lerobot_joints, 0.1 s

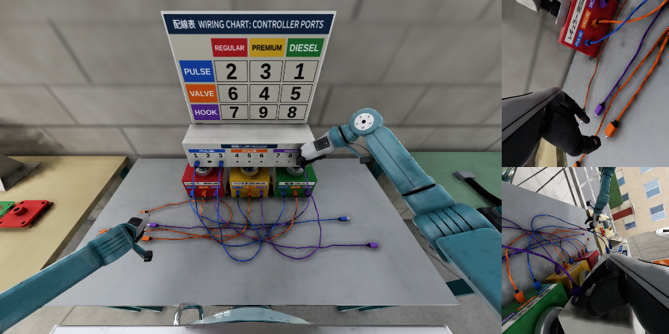R joints 51 32 -31 83 80 -81 -83, 547 -187 244, 41 8 -91, -20 98 0, 1, tips 20 36 124, 17 59 125, 7 45 63. L joints -5 56 -28 116 -2 -65 44, 368 401 62, 1 42 -91, -100 2 0, 16, tips 16 -25 125, 15 -69 125, 6 -43 74. Torso joints 405. Base. Head 0 46. Camera 117 0 663, 70 0 -72, 0 -100 0
{"right_j1.pos": 50.6, "right_j2.pos": 32.4, "right_j3.pos": -31.4, "right_j4.pos": 83.0, "right_j5.pos": 79.9, "right_j6.pos": -81.1, "right_j7.pos": -82.7, "right_grip.pos": 1, "right_thumb_x.pos": 20.2, "right_thumb_y.pos": 36.4, "right_thumb_z.pos": 123.8, "right_index_x.pos": 16.9, "right_index_y.pos": 59.4, "right_index_z.pos": 125.2, "right_middle_x.pos": 6.8, "right_middle_y.pos": 45.0, "right_middle_z.pos": 63.0, "left_j1.pos": -4.8, "left_j2.pos": 56.5, "left_j3.pos": -27.9, "left_j4.pos": 116.5, "left_j5.pos": -1.6, "left_j6.pos": -64.5, "left_j7.pos": 43.6, "left_grip.pos": 17, "left_thumb_x.pos": 15.5, "left_thumb_y.pos": -25.1, "left_thumb_z.pos": 124.6, "left_index_x.pos": 15.3, "left_index_y.pos": -68.8, "left_index_z.pos": 125.4, "left_middle_x.pos": 6.4, "left_middle_y.pos": -43.2, "left_middle_z.pos": 74.2, "t1.pos": 405.2, "forward.pos": 0.0, "left.pos": 0.0, "turn_left.pos": 0.0, "pan.pos": 0.0, "tilt.pos": 46.0}

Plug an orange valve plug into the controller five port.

{"right_j1.pos": 51.7, "right_j2.pos": 31.7, "right_j3.pos": -31.7, "right_j4.pos": 80.2, "right_j5.pos": 80.2, "right_j6.pos": -81.5, "right_j7.pos": -84.9, "right_grip.pos": 0, "right_thumb_x.pos": 18.4, "right_thumb_y.pos": 62.8, "right_thumb_z.pos": 112.0, "right_index_x.pos": 20.8, "right_index_y.pos": 31.6, "right_index_z.pos": 111.9, "right_middle_x.pos": 6.8, "right_middle_y.pos": 45.1, "right_middle_z.pos": 63.0, "left_j1.pos": -4.5, "left_j2.pos": 56.3, "left_j3.pos": -28.0, "left_j4.pos": 116.2, "left_j5.pos": -1.5, "left_j6.pos": -64.6, "left_j7.pos": 43.3, "left_grip.pos": 16, "left_thumb_x.pos": 16.0, "left_thumb_y.pos": -26.1, "left_thumb_z.pos": 124.7, "left_index_x.pos": 15.2, "left_index_y.pos": -68.0, "left_index_z.pos": 125.4, "left_middle_x.pos": 6.3, "left_middle_y.pos": -43.3, "left_middle_z.pos": 74.4, "t1.pos": 405.1, "forward.pos": 0.0, "left.pos": -0.1, "turn_left.pos": 0.0, "pan.pos": 0.0, "tilt.pos": 46.0}
